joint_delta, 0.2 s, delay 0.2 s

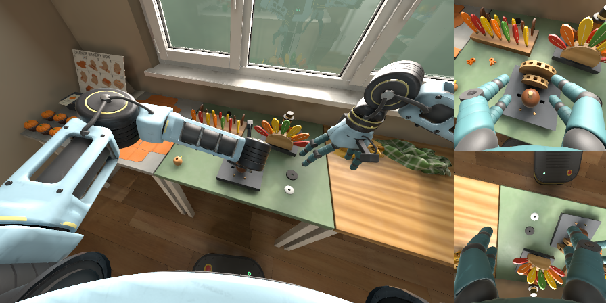R joints 99 67 -87 118 -81 98 142, 412 -261 276, 0 0 -100, 0 100 0, 112, tips 19 -66 131, 19 66 131, -19 66 131, -19 -66 131. L joints 94 10 -108 104 -134 83 16, 509 -26 187, 69 5 -72, 5 -100 -2, 63, tips 19 40 131, 19 -40 131, -19 -40 131, -19 40 131. Torso joints 689. Base. Camera 129 5 633, 62 6 -78, 9 -100 0

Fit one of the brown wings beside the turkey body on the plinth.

R498493498492499500498500 L498501499494500495496501t500501500i500499500m500500500r500500500 B512504495
